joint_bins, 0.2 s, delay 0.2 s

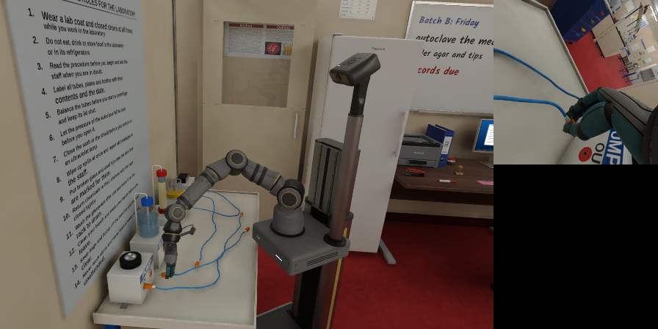R joints -135 -60 -128 85 -21 37 -75, 570 -7 58, 13 -16 -98, 34 93 -11, 7, tips 12 27 105, 21 45 106, 6 48 106. Torso joints 518. Base. Camera 804 912 813, -47 -82 -34, -87 48 5

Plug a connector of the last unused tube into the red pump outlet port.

128 128 128 127 128 128 129 0 128 128 128 128 128 128 128 128 128 128 128 128 128
